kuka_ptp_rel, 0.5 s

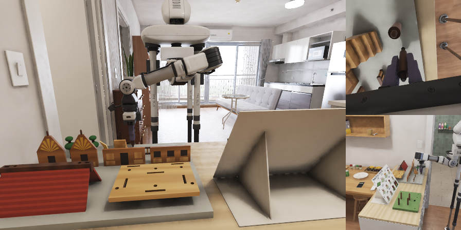R joints -22 103 104 119 -96 -72 -5, 582 -246 74, -1 0 -100, -100 0 1, 15. Torso joints 682. Base. Camera 1323 -125 344, -97 8 -23, 9 100 -1

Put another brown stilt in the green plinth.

PTP_REL {A1 -17.18, A2 3.19, A3 -1.44, A4 8.30, A5 -0.71, A6 1.26, A7 9.28}
GRIP(0.0)
